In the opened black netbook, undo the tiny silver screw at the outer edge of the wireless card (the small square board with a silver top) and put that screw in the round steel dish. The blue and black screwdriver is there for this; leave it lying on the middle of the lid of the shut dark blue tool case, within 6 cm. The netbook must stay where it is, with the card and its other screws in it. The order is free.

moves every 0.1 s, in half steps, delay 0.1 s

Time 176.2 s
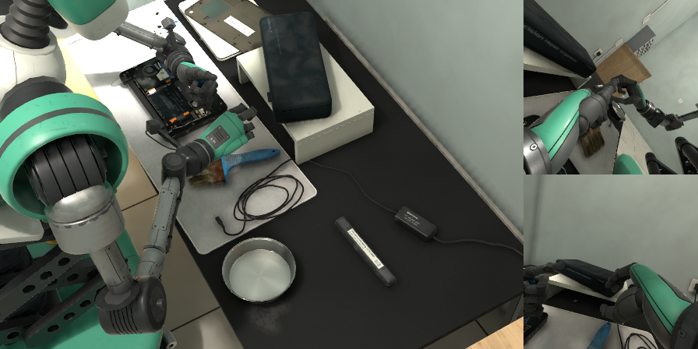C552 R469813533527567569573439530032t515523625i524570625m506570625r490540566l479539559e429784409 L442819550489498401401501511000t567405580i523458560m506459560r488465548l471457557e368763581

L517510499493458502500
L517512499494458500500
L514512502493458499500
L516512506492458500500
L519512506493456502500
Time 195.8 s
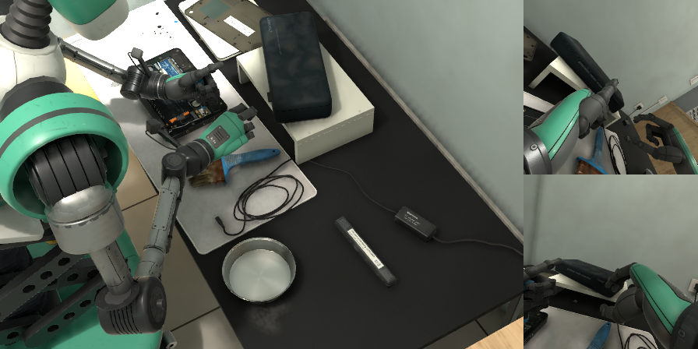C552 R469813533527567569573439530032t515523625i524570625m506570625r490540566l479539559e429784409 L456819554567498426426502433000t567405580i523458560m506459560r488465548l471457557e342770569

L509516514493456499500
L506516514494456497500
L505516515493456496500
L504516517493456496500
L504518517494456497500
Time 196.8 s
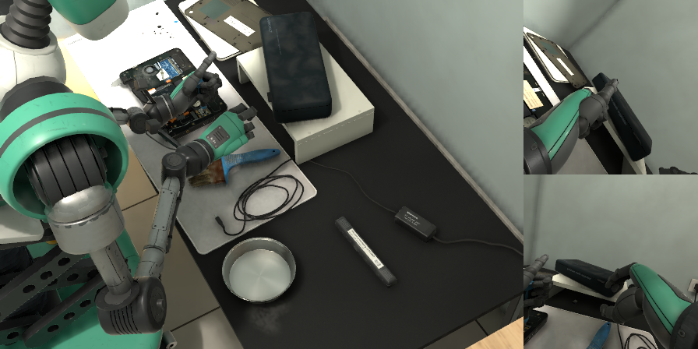C552 R469813533527567569573439530032t515523625i524570625m506570625r490540566l479539559e429784409 L462818564600498490490502400000t567405580i523458560m506459560r488465548l471457557e342785524

hold
hold
hold
L494516497494506495500
L492510491494522495500
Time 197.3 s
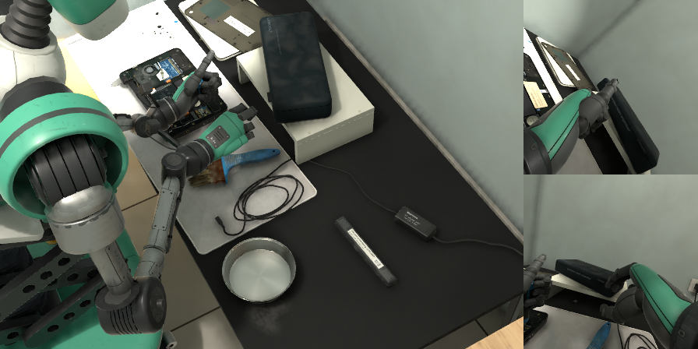C552 R469813533527567569573439530032t515523625i524570625m506570625r490540566l479539559e429784409 L462818565600499495495502400000t567405580i523458560m506459560r488465548l471457557e342785523

L491506484495534493500
L492506482497538495500
L491504484497540495500
L489504485496540496500
L488504484497540497500
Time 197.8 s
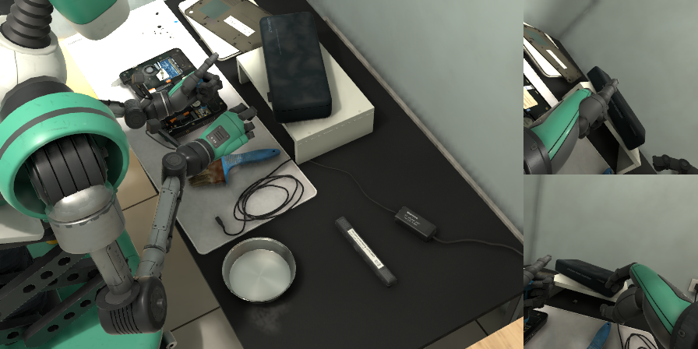C552 R469813533527567569573439530032t515523625i524570625m506570625r490540566l479539559e429784409 L460818560593497464464501407000t567405580i523458560m505459560r488465548l471457557e336779547

L488504484497540497500
L486504485497540497500
L486504485499540499500
L488504487497542500500
L487504488497542500500
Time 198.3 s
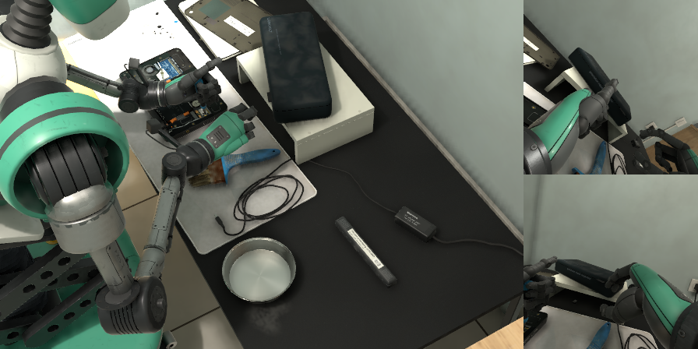C552 R469813533527567569573439530032t515523625i524570625m506570625r490540566l479539559e429784409 L457818555574496433433501426000t567405580i523458560m505459560r488465548l471457557e341770568

L484504488497542500500
L480502490497542497500
L481504491497542497500
L485504492497540500500
L484504494497540500500
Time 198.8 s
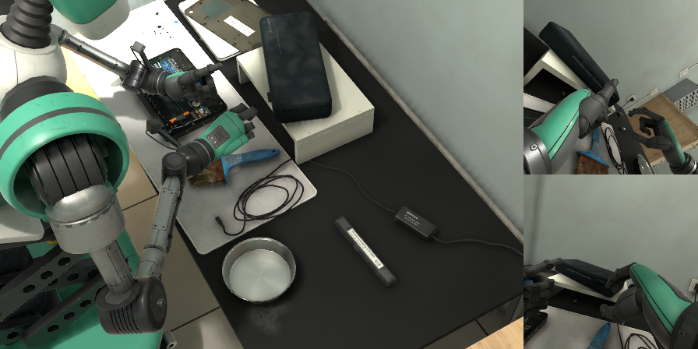C552 R469813533527567569573439530032t515523625i524570625m506570625r490540566l479539559e429784409 L451818551544496411410501455000t567405580i523458560m505459560r488465548l471457557e351764578

L483502495497542500500
L483502495497542500500
L480504495499542499500
L481504497499542499500
L483502501497542500500
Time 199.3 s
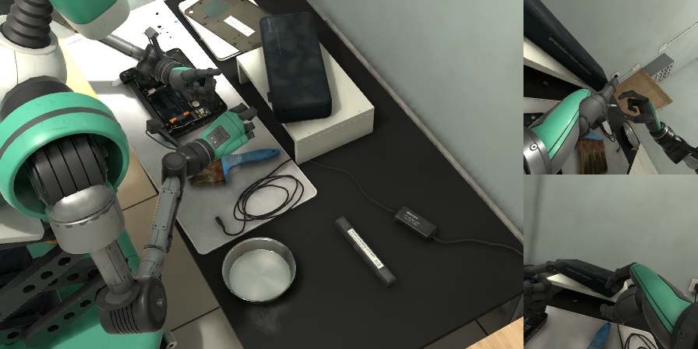C552 R469813533527567569573439530032t515523625i524570625m506570625r490540566l479539559e429784409 L445818550509496401400501491000t567405580i523458560m505459560r488465548l471457557e362763581

L483502501497542500500
L483502501497542500500
L485502502497536500500
hold
hold
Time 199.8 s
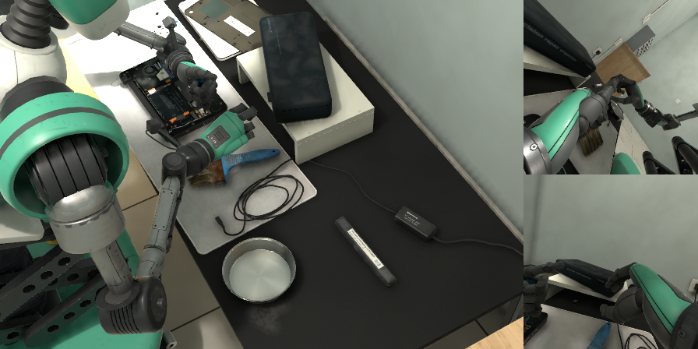C552 R469814533527567569573439530032t515523625i524570625m506570625r490540566l479539559e429784409 L440818551476495403403500524000t567405580i523458560m505459560r488465548l471457557e375764579

hold
hold
L501504499
L501508499
L500510497
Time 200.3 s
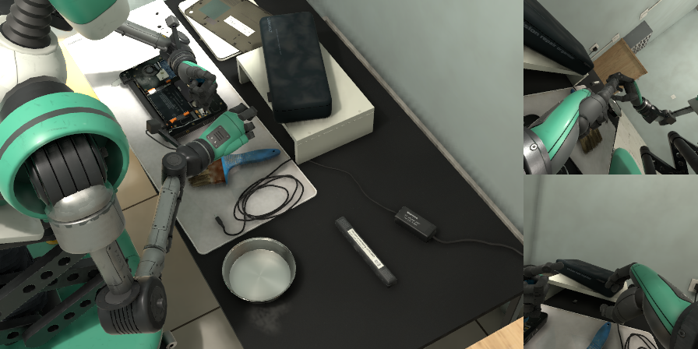C552 R469813533527567569573439530032t515523625i524570625m506570625r490540566l479539559e429784409 L440818551475495403403501525000t567405580i523458560m505459560r488465548l471457557e376765578

L500510497
L500512497497494500500
L507512495497478500500
L514510496494464500500
L518510498493458502500
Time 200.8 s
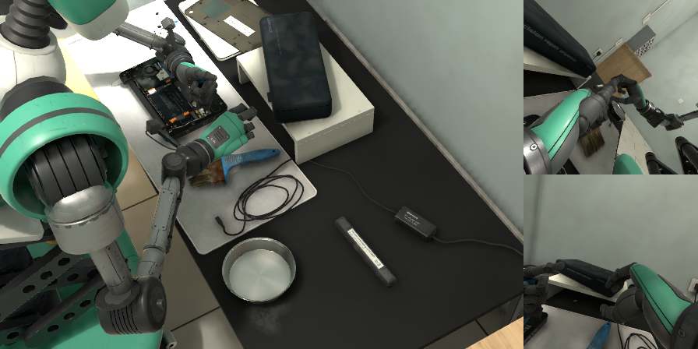C552 R469813533527567569573439530032t515523625i524570625m506570625r490540566l479539559e429784409 L442819550489498401401501511000t567405580i523458560m506459560r488465548l471457557e369764580

L517510499493458502500
L517510502493458502500
L517512502494458500500
L517512502494458500500
L516514503494458500500
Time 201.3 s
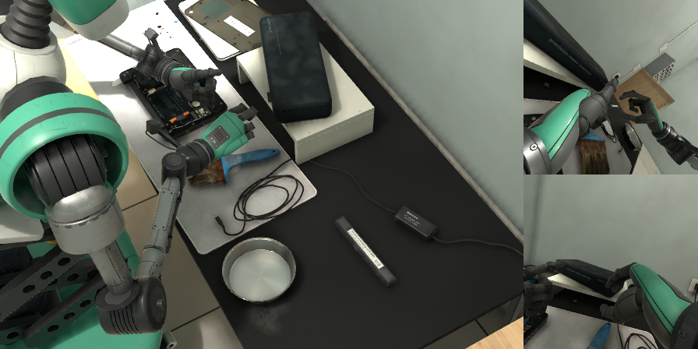C552 R469813533527567569573439530032t515523625i524570625m506570625r490540566l479539559e429784409 L448819550525498403403502475000t567405580i523458560m506459560r488465548l471457557e356764580

L516512506493456499500
L515512508493456499500
L515514508493456499500
L515514511493456499500
L513514512493456499500
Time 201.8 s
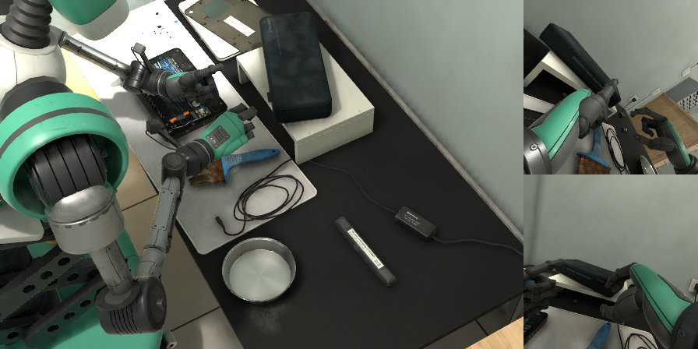C552 R469813533527567569573439530032t515523625i524570625m506570625r490540566l479539559e429784409 L454819553559498419419502441000t567405580i523458560m506459560r488465548l471457557e345767574

L512516511493456499500
L511516512493456499500
L506516514493456496500
L507516517493456496500
L505516515493456496500
